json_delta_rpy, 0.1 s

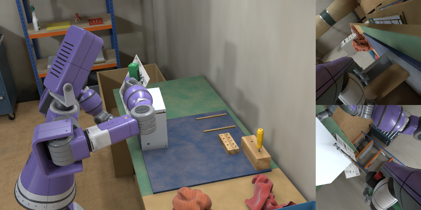R 411 379 1218, 76 65 -5, -64 73 -26, 0, tips 15 45 119, 22 52 120, 5 49 122, -12 50 119. L 365 346 960, 100 -7 1, 7 99 9, 33, tips 14 -21 124, 18 -69 125, 3 -69 125, -13 -68 122. Base. Camera 191 -1274 1999, 15 86 -49, 98 -21 -6

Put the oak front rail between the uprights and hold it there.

{"left": {"grip": 0.19}}
